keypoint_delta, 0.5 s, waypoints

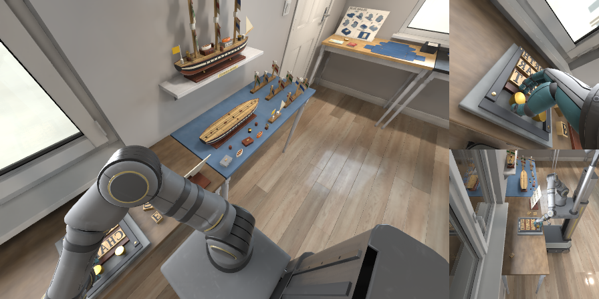R -401 642 58, -1 100 0, -62 -1 78, 33, tips 13 17 104, 20 63 105, 6 63 105. Base. Head -48 50. Camera 696, 0 76 65, 100 0 0

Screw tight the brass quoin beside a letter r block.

R500501499524500564483502437t499500500i501500499m500499499 B500500500 E504499
